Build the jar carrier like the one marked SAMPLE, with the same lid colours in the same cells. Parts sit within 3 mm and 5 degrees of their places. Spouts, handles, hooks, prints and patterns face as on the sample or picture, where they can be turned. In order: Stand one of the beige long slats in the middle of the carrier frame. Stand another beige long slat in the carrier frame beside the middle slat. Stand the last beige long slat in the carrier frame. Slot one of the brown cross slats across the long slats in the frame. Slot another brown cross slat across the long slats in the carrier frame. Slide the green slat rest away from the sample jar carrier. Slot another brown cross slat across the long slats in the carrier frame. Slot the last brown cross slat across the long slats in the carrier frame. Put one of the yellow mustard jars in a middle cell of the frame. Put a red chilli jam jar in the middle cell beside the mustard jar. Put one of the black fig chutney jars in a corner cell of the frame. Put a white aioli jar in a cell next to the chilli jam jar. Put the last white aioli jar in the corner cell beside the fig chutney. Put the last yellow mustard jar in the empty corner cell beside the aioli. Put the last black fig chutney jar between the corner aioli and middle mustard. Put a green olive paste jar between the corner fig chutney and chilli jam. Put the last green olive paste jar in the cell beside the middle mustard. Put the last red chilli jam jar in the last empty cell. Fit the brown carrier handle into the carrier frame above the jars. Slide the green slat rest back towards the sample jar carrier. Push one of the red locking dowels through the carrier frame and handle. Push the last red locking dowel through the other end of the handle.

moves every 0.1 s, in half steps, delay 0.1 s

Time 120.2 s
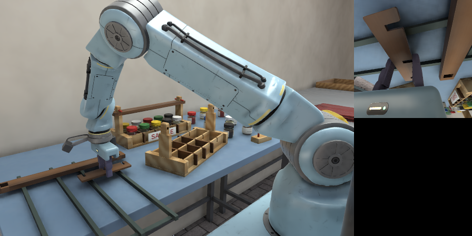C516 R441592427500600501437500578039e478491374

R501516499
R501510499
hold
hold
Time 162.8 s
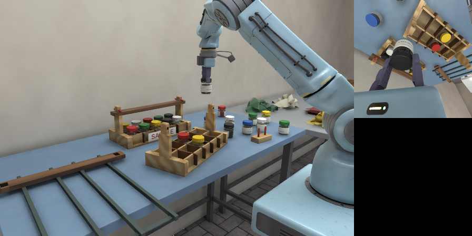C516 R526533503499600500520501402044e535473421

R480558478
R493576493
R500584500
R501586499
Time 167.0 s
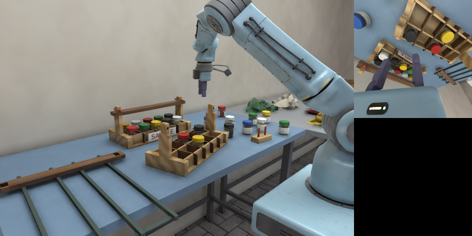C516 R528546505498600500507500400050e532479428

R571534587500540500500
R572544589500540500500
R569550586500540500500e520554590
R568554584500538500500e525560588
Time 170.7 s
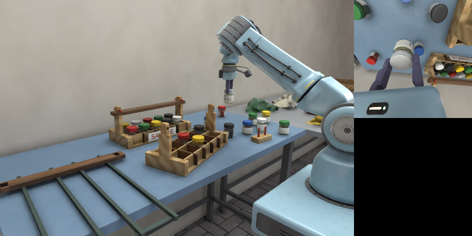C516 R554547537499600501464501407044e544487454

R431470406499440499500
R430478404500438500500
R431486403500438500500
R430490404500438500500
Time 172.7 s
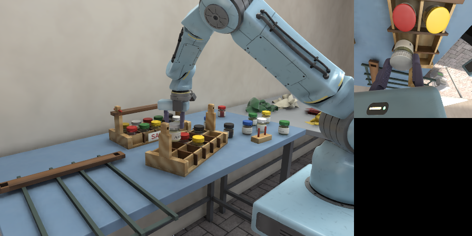C516 R501569463499600500596501472044e525478396

R501498501
hold
hold
hold
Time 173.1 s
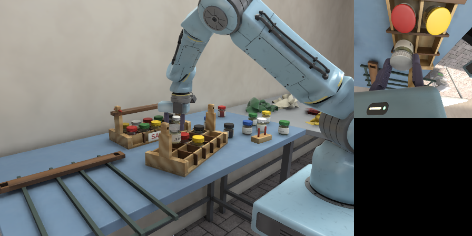C516 R501569463499600500596501472044e525478396

R499514499499500499500
R499528496
R497540497499500499500
R501542499
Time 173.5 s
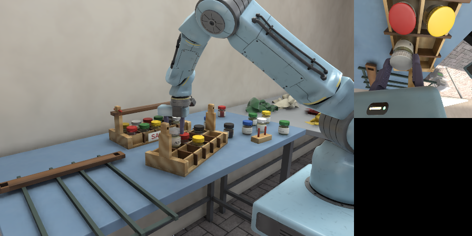C516 R501575462500600499596500472044e522481397

R501534501
R500524500
R499518499
R500514500
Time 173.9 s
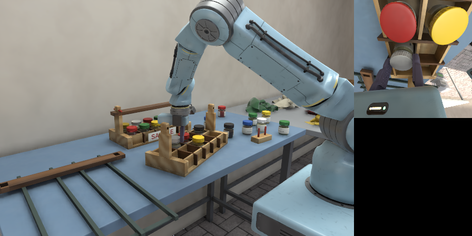C516 R501581462500600499596499472044e520484399

hold
hold
R500500500500500500500
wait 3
R500500500500500500510
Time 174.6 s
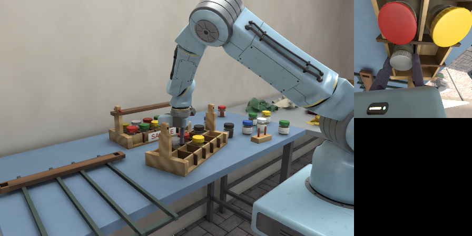C516 R501581462499600499596500472044e520484399

R500500500500500500506
hold
hold
hold
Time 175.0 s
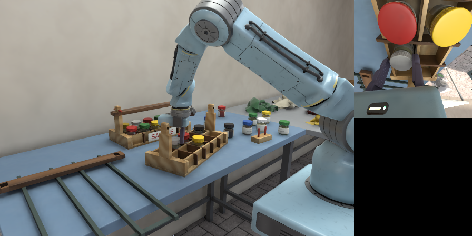C516 R501581462500600499596500472050e520484399

R501502499
R504500499499500499500
R504484499
R503464500
R500442500
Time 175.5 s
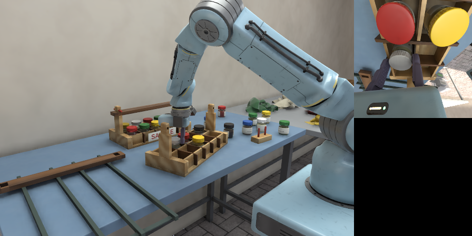C516 R502579462500600498596499472050e522482398

R497426500
R500412500
R504408502501502499500
R523422520501516499500
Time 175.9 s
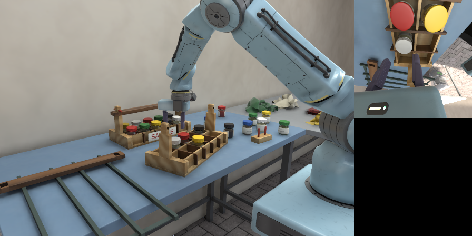C516 R502565462500600499596500472050e527475396

R550442541500534500500
R576464560500550500500
R591478571500560500500
R595490576500562500500
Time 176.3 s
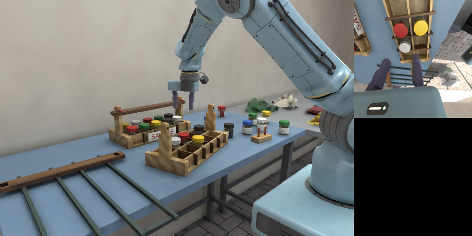C516 R512551470500600499587500450050e533469399

R598498579501564499500
R598502576501564499500
R598506576500564500500
R599508577501566501500
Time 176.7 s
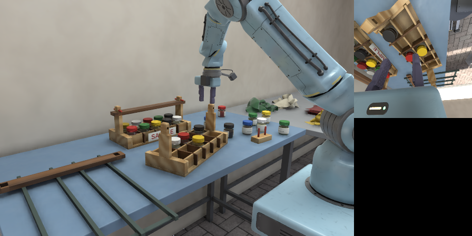C516 R533550487500600499554500416050e534470412

R599512577501566499500
R594514574500562500500
R595518576501562501500e514536590
R598522576503562500500e521540592
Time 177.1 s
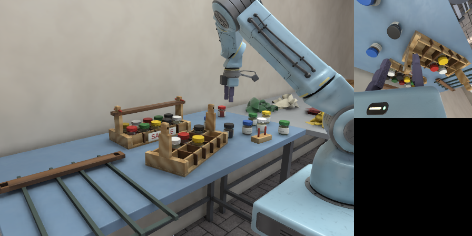C516 R554552504499600499506500400050e537475430

R597526577501564499500
R597530577500564500500
R594534574501562501500
R587542567501556501500
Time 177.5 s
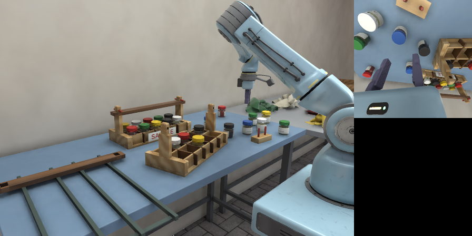C516 R576558521499600500459500409050e544484450

R574546555500548500500
R553546541500536500500
R530540524500520500500
R511524509
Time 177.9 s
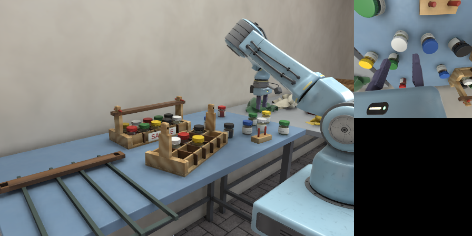C516 R592568534499600500429499430050e553494467

R501510501501502499500
hold
hold
R501522501
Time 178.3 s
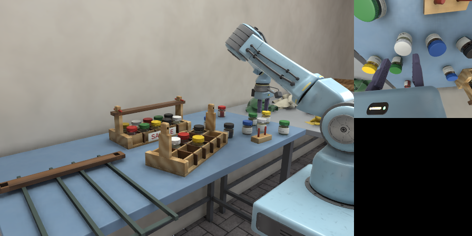C516 R593571535499600501426500432050e554496468

R500544503
R499550501
R500544500
R503532500
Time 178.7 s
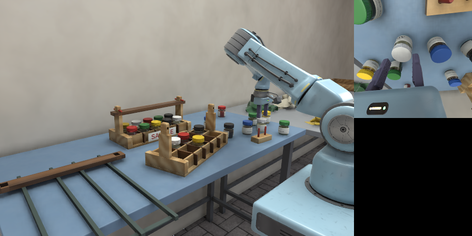C516 R593578535499600501426500432050e553500470

R503522503
R503510503
hold
R500500500
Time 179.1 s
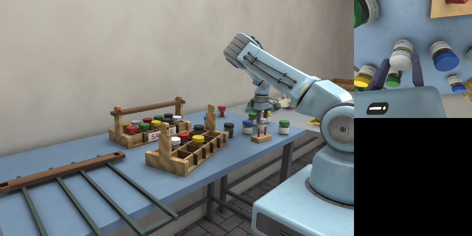C516 R594583536499600501426500432050e553503472

hold
R500500500500498500460
R500500500500498500460
R500500500500500500460
hold
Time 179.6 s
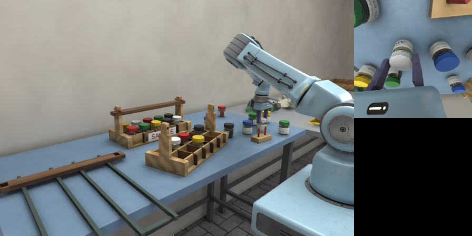C516 R594583536499600501427500432050e553503472

hold
hold
R500500500500500500460
R500500500500500500490
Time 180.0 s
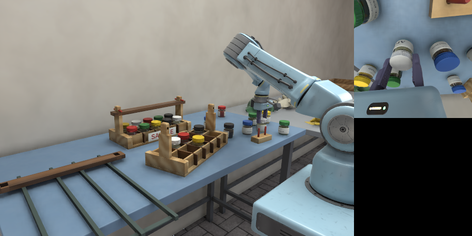C516 R594583536499600501427500432044e553503472

R500496500500500500490
R500476500500500500490
R500450500e501476489
R499422499e502462482
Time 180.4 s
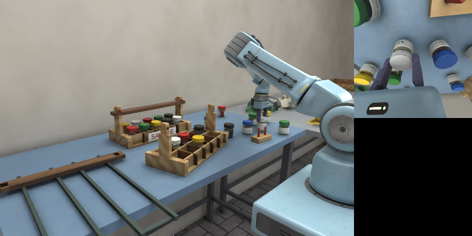C516 R594580536499600501427500432044e553502472

R492406497
R470406481500504500500
R444412465500508500500
R422424449500510500500
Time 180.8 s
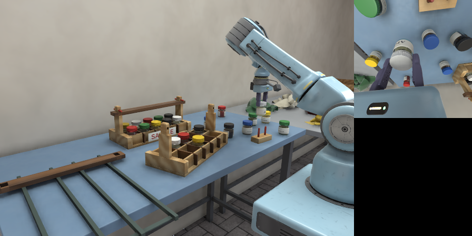C516 R587558532499600501425500434044e551488461

R414436443500510500500
R407444439499510501500
R403450437497512500500
R403458437499512499500
